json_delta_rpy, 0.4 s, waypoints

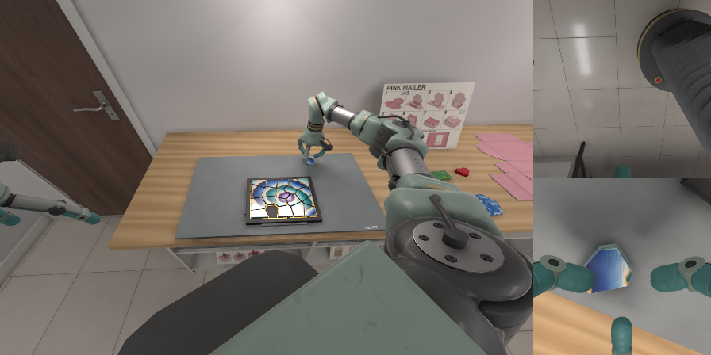R 530 -517 52, 0 0 -100, 48 88 0, 48, tips 0 -32 132, 28 16 132, -28 16 133. L 395 220 316, 0 0 -100, 0 -100 0, 142, tips 0 82 147, 71 -41 147, -71 -41 147. Base. Head -31 48. Camera 94 -42 612, 57 -34 -75, -51 -86 0

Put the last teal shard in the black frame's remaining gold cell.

{"right": {"position": {"x": 0.3, "y": -15.2, "z": -2.9}, "rotation": {"roll": -0.5, "pitch": -0.2, "yaw": 0.4}, "index": {"index_x": 0.5, "index_y": -0.7, "index_z": -0.4}, "middle": {"middle_x": 0.4, "middle_y": -0.7, "middle_z": -0.2}}, "left": {"position": {"x": 0.0, "y": 0.3, "z": 0.0}}, "head": {"pan": 0.1, "tilt": 0.0}}
